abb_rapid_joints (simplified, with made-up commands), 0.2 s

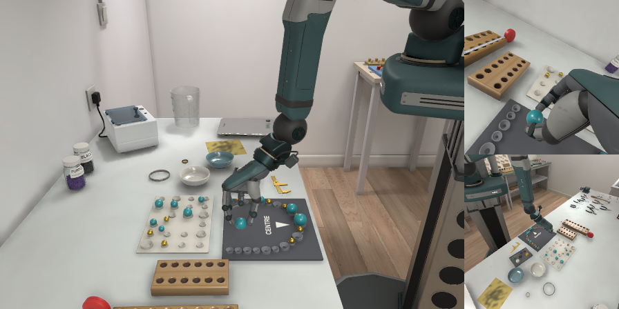R joints -45 61 114 -36 30, 409 387 63, -12 30 -95, 93 36 0, 13, tips 15 26 124, 15 64 125, 6 44 64. Torso joints 769. Camera 172 1036 570, 33 -83 -44, -93 -36 -1
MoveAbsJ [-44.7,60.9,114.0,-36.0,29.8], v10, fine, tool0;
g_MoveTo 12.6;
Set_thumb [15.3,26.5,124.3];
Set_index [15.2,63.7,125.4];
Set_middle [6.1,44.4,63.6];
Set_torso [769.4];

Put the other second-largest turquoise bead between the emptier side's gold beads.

MoveAbsJ [-47.2,60.3,122.1,-43.5,30.0], v300, fine, tool0;
g_MoveTo 0.0;
Set_thumb [15.7,33.5,122.7];
Set_index [16.0,56.2,123.7];
Set_middle [6.0,43.9,64.2];
